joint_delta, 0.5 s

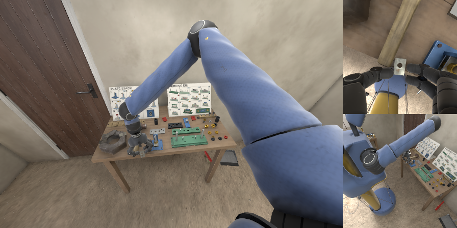R joints 111 6 -129 113 -50 6 -92, 618 62 825, 0 -2 -100, 25 -97 2, 27, tips 0 -26 158, 15 24 160, -15 24 160. Torso joints 675. Base. Head -14 38. Camera 141 -23 1503, 76 -19 -62, -24 -97 0

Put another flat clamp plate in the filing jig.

R490494489494510489499499t500500501i500500500m500500500 B500500500
